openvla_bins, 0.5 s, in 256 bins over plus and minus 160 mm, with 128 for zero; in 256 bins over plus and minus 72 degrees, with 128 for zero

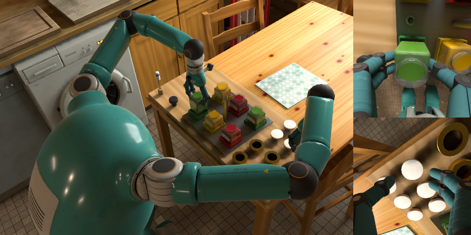R 445 98 1117, 11 68 72, -99 16 0, 57, tips 0 -38 146, 12 36 146, -12 36 146. L 84 -75 1287, 11 68 73, 60 54 -59, 46, tips 0 31 145, 12 -32 146, -12 -32 146. Base. Camera 1747, -11 -68 -73

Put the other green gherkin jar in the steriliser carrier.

128 128 128 128 128 128 116 128 128 128 128 128 128 128 128 128 130 146 147 128 128 128 63 128 128 128 128 128 128 128 128 128 128 128 128
